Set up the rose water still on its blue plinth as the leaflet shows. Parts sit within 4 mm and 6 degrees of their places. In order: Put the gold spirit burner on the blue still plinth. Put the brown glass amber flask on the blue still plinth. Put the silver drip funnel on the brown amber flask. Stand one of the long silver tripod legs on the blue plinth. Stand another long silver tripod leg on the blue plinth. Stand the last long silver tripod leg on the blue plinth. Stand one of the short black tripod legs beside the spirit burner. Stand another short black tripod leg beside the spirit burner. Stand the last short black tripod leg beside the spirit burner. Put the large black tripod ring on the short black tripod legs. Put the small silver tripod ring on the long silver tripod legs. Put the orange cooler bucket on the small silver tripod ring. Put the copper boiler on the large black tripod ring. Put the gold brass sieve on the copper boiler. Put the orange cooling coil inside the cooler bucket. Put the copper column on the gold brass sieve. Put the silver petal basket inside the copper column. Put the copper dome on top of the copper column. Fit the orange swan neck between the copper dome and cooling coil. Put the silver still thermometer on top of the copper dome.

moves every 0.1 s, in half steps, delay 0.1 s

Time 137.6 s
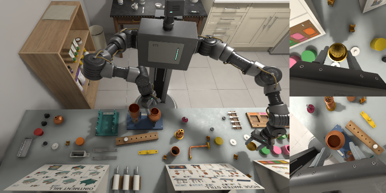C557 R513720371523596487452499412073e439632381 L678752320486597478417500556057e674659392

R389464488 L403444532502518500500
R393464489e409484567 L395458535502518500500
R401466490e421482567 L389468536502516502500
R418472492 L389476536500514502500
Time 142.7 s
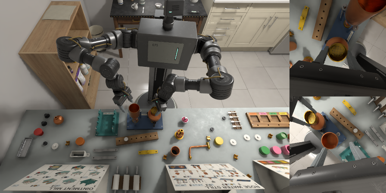C557 R477707367523596487452500412073e407627403 L520730372475597492472500596057e591641359

hold
hold
hold
R495494495 L500488502
R482484486 L500468500
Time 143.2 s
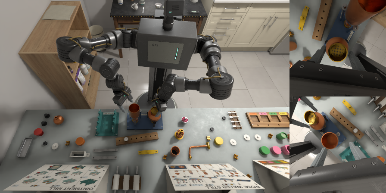C557 R477707367523596487452500412073e407627403 L520730372476597492472501596073e591641359

R467472474 L517454492500502504496
R452462464 L545454477499502508500
R443454455 L573472465499502512489
R442450450 L588500457497500512500
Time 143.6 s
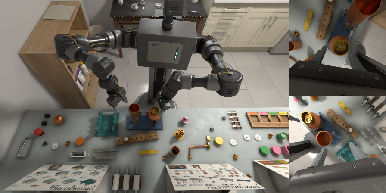C557 R469700361524596487452500412073e405626406 L526722369472596492473500596063e598637359

R443454453 L592520455497500512494e630530510
R449460459 L592526457499502512500e630536520
R457470470 L590526457499502512494e627538530
R472478480 L590528457497502512500
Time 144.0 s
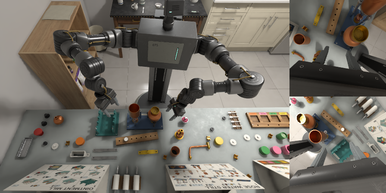C557 R459692352524596487452500412073e404623409 L542725361465593490474500597056e625642362

R485488488 L592528457497502512494
R495494493 L594528455497502512500
L584532456497500510495
L569538462497500510500
